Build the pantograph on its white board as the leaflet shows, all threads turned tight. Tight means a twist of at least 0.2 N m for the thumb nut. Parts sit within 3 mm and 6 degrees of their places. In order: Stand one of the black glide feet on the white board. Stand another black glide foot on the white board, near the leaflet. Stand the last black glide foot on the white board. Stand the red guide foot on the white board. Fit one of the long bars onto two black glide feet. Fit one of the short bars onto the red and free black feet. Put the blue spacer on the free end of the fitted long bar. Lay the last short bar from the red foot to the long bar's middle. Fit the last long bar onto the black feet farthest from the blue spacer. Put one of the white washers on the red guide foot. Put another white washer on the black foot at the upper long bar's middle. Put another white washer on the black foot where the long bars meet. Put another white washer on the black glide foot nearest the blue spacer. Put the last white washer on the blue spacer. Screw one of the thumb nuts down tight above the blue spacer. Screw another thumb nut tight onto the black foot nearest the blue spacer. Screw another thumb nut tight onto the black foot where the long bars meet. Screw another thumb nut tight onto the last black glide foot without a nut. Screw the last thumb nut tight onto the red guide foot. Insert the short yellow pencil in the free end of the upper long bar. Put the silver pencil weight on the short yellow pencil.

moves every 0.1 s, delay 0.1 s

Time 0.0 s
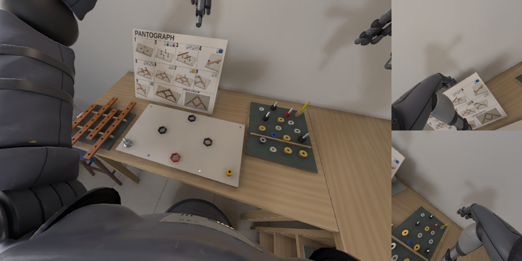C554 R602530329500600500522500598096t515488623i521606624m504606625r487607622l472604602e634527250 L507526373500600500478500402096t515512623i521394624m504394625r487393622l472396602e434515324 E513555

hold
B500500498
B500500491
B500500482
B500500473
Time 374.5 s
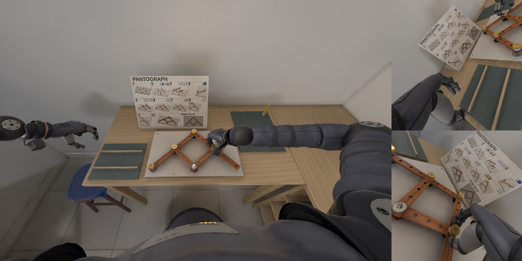C552 R525640333502600500428501569030t514524624i523569625m506570625r490540566l479539560e617566299 L383620327500600500445500417041t515481624i524425625m506425625r490460565l479461559e363547233 E491553

R500499502500470501500e497474510
R500500501499474501500
R501499501500474500500
R501499501500473500500
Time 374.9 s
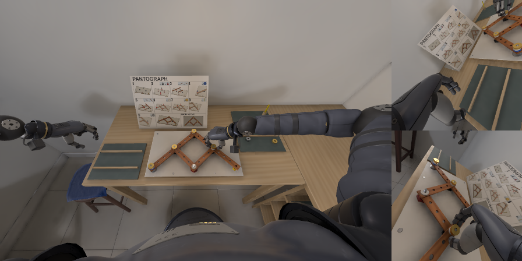C552 R525640334501600500405501531030t514524624i523569625m506570625r490540566l479539560e615556304 L383619327500600500445500417041t515481624i524425625m506425625r490460565l479461559e363547233 E491553

R500500501500473500500e493505506
R499500500500473500500e495518502
R500500499500470500500e493524502
R500500500500461500500
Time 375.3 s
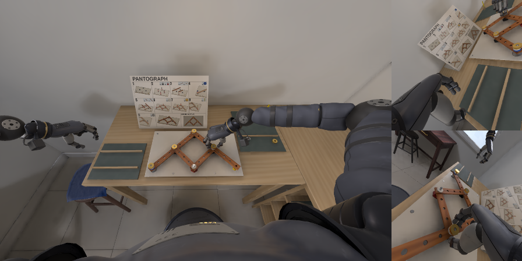C552 R525639334501600501401501489030t514524624i523569625m506570625r490540566l479539560e612561305 L383619327500600500444500417041t515481624i524425625m506425625r490460565l479461559e363547233 E491553

R500500500499451501500t501503500i500498500m500497500
R499500501499447501500t501506499i500497499m500497499r500500499l500500499
R499500501500447500500t501503500i500496500m500497500r500499500l501500500
R499500500501447499500t500503500i500496500m500496500e456500525
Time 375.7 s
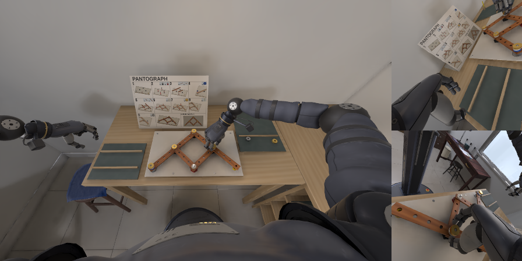C552 R525639334499600500433499426024t515528624i523567625m506567625r490540566l478539559e597567314 L383619327500600500445500417041t515481624i524425625m506425625r490460565l479461559e363547233 E491553

R499500500501452499500t500497501r500500501
R500500501500470499500i500501500m500496500
R501500501500493499500t500499500i500499500m500501500
R502500501501521500500t501512497i500494498m500496498r500500498l500500499
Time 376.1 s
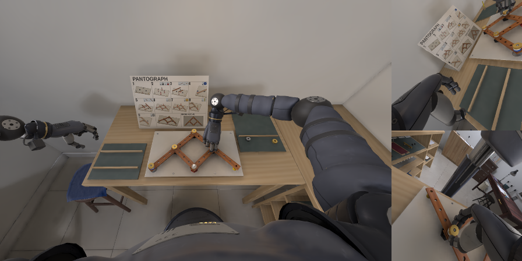C552 R524639334500600500483500401024t515526624i523566625m506564625r490540566l479539560e587566320 L383620327500600500445500417041t515481624i524425625m506425625r490460565l479461559e364547233 E491553

R502501500501543500500t502523493i499488497m499491496r500500497l500500497e535498484
R502501500500553500500t503527490i498486495m499488495
R502500499500554500500t504524491r500500497l501500497
R501500499500554500500i497485495m500488495r500500497l501500497e539493474
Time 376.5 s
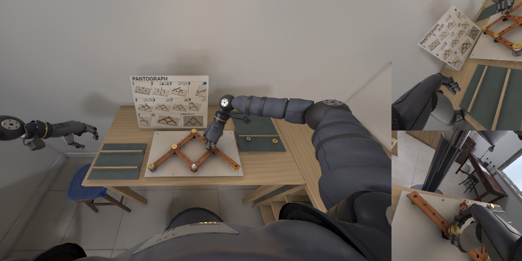C552 R524639334500600500428500431017t514531623i524564625m505563624r490540564l479539557e603566311 L383619327500600500444500417041t515481624i524425625m506425625r490460565l479461559e363547233 E491553

R501500499500552500500r500500497
R501500499500544500500t505524491r500500497l500500498e523485484
R501500499501536501500r500500497l500500498
R501500499501532501500
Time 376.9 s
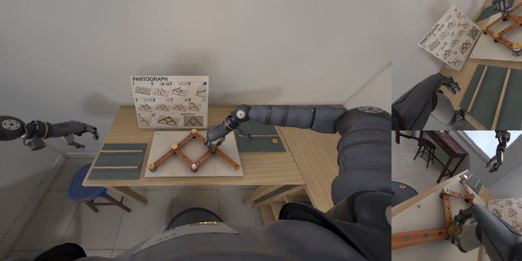C552 R525639334501600500400501494017t514531623i524564625m506563624r491540560l479539554e614561304 L383619327500600500444500417041t515481624i524425625m506425625r490460565l479461559e363547233 E491553

R500500498500531500500e510503489
R500500498500530500500r499501498l500501499e510517485
R500500498500530501500e509526482
R499500498500532500500e505532483
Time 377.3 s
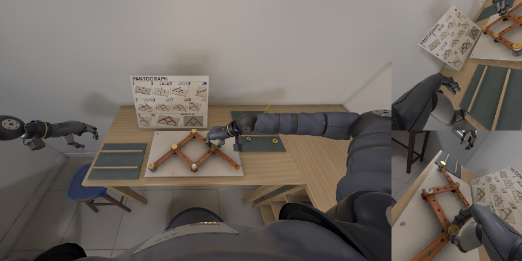C552 R525640334501600500408501539017t514531623i524564625m506563624r490540558l479540552e618566298 L383619327500600500444500417041t515481624i524425625m506425625r490460565l479461559e363547233 E491553

R499500498500538500500r500501499l500501499
R499500499500543500500
R499500499501548500500
R499500499501552500500r500502499l500501499
